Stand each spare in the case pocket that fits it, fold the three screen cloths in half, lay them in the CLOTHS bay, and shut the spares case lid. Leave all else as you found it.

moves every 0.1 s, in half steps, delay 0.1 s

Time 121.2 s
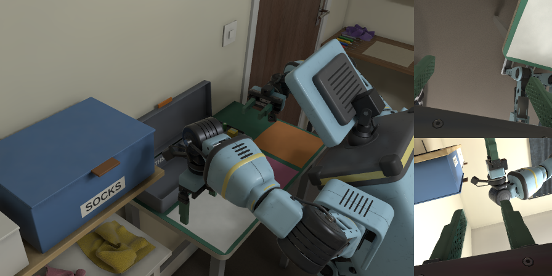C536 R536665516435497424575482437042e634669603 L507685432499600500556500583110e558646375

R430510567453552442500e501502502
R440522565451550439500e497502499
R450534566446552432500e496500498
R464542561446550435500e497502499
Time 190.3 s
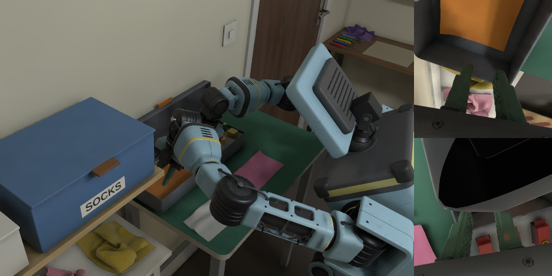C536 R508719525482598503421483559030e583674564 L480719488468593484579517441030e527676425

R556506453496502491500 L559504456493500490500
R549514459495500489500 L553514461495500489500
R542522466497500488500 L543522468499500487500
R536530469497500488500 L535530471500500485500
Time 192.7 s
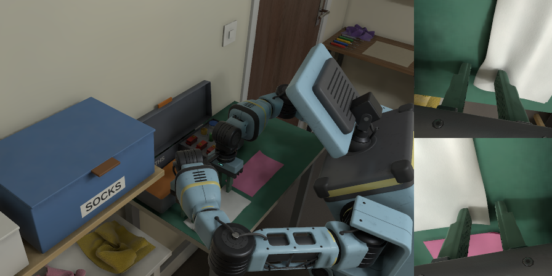C536 R528740508503600497420504560030e581685564 L500740472503600497580496441030e526689402

R500504500 L500504500
R500502500
hold
hold
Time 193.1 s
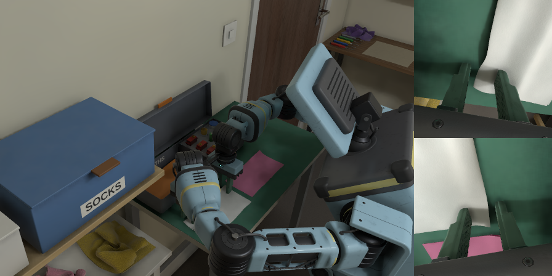C536 R528741508503600497420504560030e581685564 L500740472503600497580496441030e526689402

L502500499500500500497
R502500499500500500494
R504500498 L502500499500500500497
R504500498500500500494 L503502497500500500494
R503502497 L503502497500500500496
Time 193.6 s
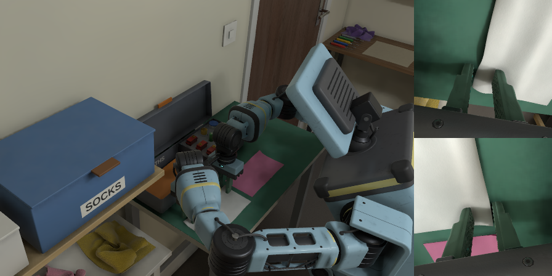C536 R529741508503600497420504560020e581685564 L501740472503600497580496441021e526689401

R503502497502500499494 L503500497500500500494
L504502498
R504502498501500502496 L505502496500500500495
R505502498 Le502492495
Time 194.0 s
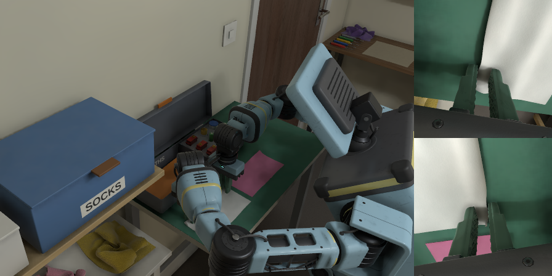C536 R529741507503600498420504560011e581685564 L501740472503600498580496441011e526689401

R505502496500500500497 L503502497500500500497
R505502496 L505502498
R505504496500500500497 L505502498500500500497
R505504496 L505502496
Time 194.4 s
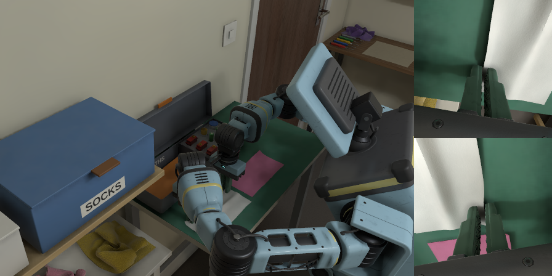C536 R530740506502600498420503560004e581684564 L502740471502600498580497441002e527688400

R502506499500500500497
R504506498 L501502497
L503502497500500500500
R504506498501500497504
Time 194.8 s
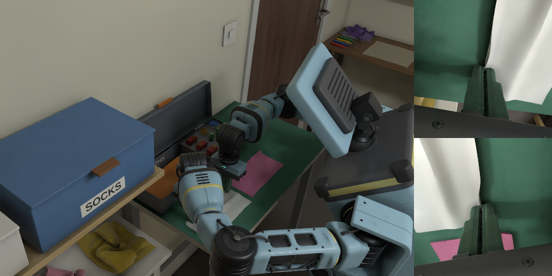C536 R530740506501600498420502560002e581684564 L503740471502600498580497440002e527688399

hold
hold
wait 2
R504502498 L500498500
R504498498500500500500 L500494500499500503500
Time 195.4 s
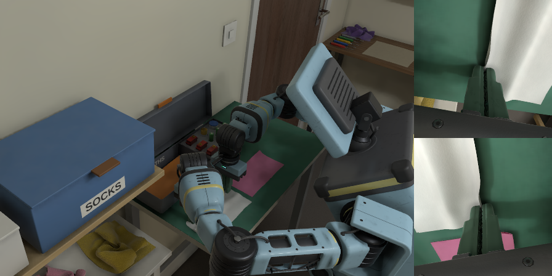C536 R531740506502600498420503560002e581684564 L503740470502600498580497440002e527688399

R504492498 L501488497
R502486499 L501484497497500503500
R502480499501500502500 L501482497496500506500
R503478501 L502480499492500508500
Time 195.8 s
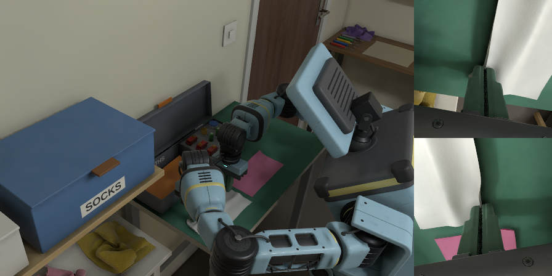C536 R531737506501600499420502560002e581683564 L503736470498600495580499440002e527687399

R504476500499500503500 L504474498491500510500
R504476500498500505500e505480507 L504474498490500511500
R504478500 L503478497489500509500
R503482501 L501484497492500506500
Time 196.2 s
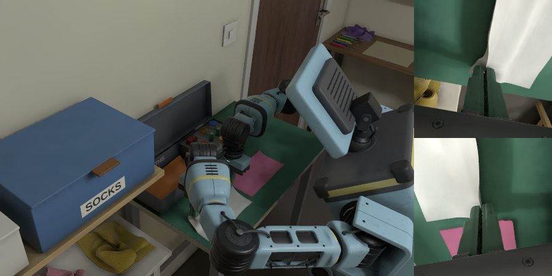C536 R532732506498600498420500560002e583679566 L504731470491599488580500440002e527684401

L499490498495500504500
R500498500500500500500
L500500500
hold
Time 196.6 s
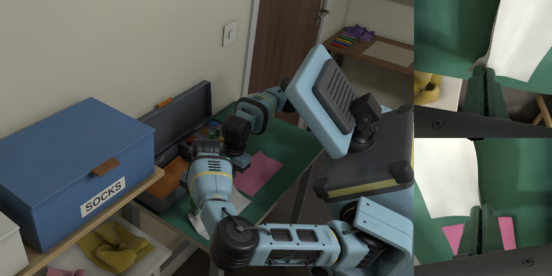C536 R532731506498600497420500560002e583679566 L504730469490599487580500440002e527683402

R501500502
R501498502 L500498500
R501488502501500502500 L500488500497500503500
R501476502500500504500 L497476499495500509500e503478507
R500466504499500507500 L498466501492500512500
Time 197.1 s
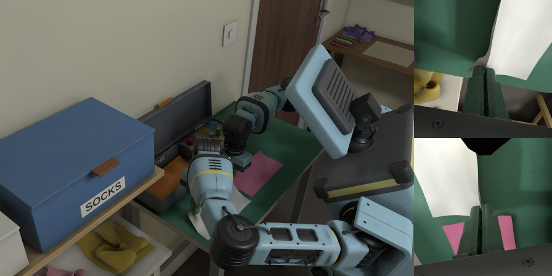C536 R532729506497600497420499560002e583677566 L504728470488598485580501440002e527681403

R499458507499500507500 L498458501489500516500
R495458509501500506500 L495458502489498516500
R491460510501498506500 L489458505492498512500e506464519
R485462515503498507500 L482462510498500510500e509458516
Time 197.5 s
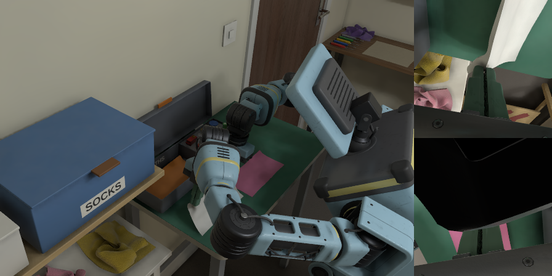C536 R531720507491600496420495559002e585673568 L503719470478595479580506441002e528674407

R480464520504500509500 L476464515502500510500e509462516
R474466520504502509500 L472466517504500509500
R473466523506500508500 L470468517503500507500
R478472519505500507500 L474474516505500507500
